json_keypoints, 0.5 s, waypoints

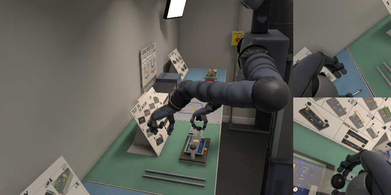R 309 -108 103, 0 -1 -100, 96 -27 0, 36, tips 15 21 124, 24 73 126, 7 72 126, -10 41 66, -22 39 60. L 409 358 312, 0 0 -100, -100 0 0, 40, tips 15 -19 124, 24 -74 125, 6 -75 125, -10 -40 66, -21 -39 60. Base. Camera 170 1248 822, 30 -88 -36, -95 -30 -5
{"right": {"points": [309.2, -107.0, 222.8, 282.0, -100.3, 102.8, 336.4, -115.4, 102.9], "thumb": [15.1, 21.2, 124.0], "index": [23.5, 72.9, 125.6], "middle": [6.6, 72.5, 125.5], "ring": [-9.7, 40.7, 65.8], "little": [-21.7, 38.7, 59.7]}, "left": {"points": [408.5, 358.2, 432.3, 378.7, 358.1, 312.2, 438.8, 357.9, 312.4], "thumb": [15.2, -19.4, 124.2], "index": [23.7, -74.4, 125.3], "middle": [5.8, -74.6, 125.0], "ring": [-10.1, -40.1, 65.8], "little": [-21.2, -39.2, 59.8]}, "base": [0.0, 0.0, 0.000]}

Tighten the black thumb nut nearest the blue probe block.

{"right": {"points": [310.3, -106.8, 220.1, 282.0, -103.1, 100.2, 337.8, -110.5, 100.0], "thumb": [15.0, 22.0, 124.3], "middle": [6.6, 72.6, 125.6], "ring": [-9.8, 40.7, 65.9], "little": [-21.6, 38.6, 59.7]}, "left": {"points": [408.9, 358.9, 432.0, 378.9, 358.9, 312.0, 439.2, 358.7, 312.1], "thumb": [15.0, -19.5, 124.2], "index": [23.6, -74.7, 125.3], "middle": [6.1, -74.8, 124.8], "ring": [-10.2, -40.2, 65.7], "little": [-20.8, -39.2, 59.8]}, "base": [-0.2, 0.0, 0.000]}
